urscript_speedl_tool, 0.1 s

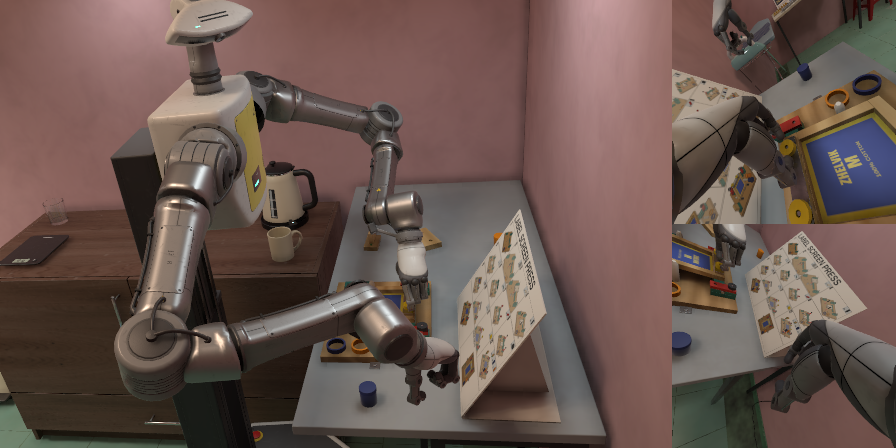R 89 770 816, 0 100 0, 76 0 65, 17, tips 16 27 122, 17 75 123, 7 47 80, -11 43 71. L 90 839 1193, -1 100 2, -4 -2 100, 17, tips 16 -28 122, 18 -74 124, 7 -47 80, -11 -44 71. Base. Camera 922, -5 45 89, 99 11 0

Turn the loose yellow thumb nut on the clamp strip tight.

speedl(in_tool([0.000, 0.000, 0.000, 0.00, 0.00, 0.00]), a=5) # right
rq_move(213) # right
set_thumb([0.000, 0.000, 0.000]) # right
set_index([0.000, 0.000, 0.000]) # right
set_middle([0.000, 0.000, 0.000]) # right
set_ring([0.000, 0.000, 0.000]) # right
speedl(in_tool([0.007, 0.002, -0.006, 0.02, 0.04, -2.11]), a=5) # left
rq_move(214) # left
set_thumb([0.000, 0.000, 0.000]) # left
set_index([0.000, 0.000, 0.000]) # left
set_middle([0.000, 0.000, 0.000]) # left
set_ring([0.000, 0.000, 0.000]) # left
set_base([0.000, 0.000, 0.00])
